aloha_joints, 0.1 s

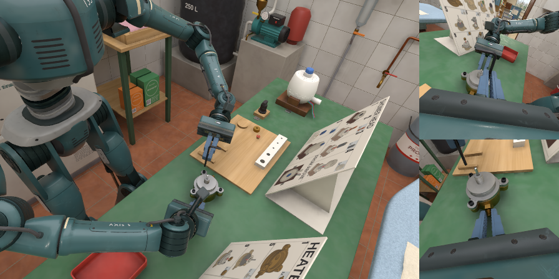R joints 49 23 -68 63 -71 59 -83, 495 -10 18, -10 79 -60, 99 13 0, 11. L joints 47 54 -77 95 -28 33 -98, 458 96 110, 21 -94 -28, -97 -23 6, 5. Torso joints 454. Base. Camera 640 -383 652, -26 68 -68, 88 46 12
[0.814, 0.944, -1.336, 1.663, -0.481, 0.572, -1.702, 0.04, 0.852, 0.407, -1.179, 1.107, -1.233, 1.025, -1.447, 0.10, 0.454, 0.000, 0.000, 0.000]

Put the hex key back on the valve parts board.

[1.116, 1.045, -1.567, 1.821, -0.730, 0.489, -1.374, 0.00, 0.853, 0.406, -1.180, 1.104, -1.233, 1.026, -1.449, 0.00, 0.455, 0.000, 0.000, 0.000]
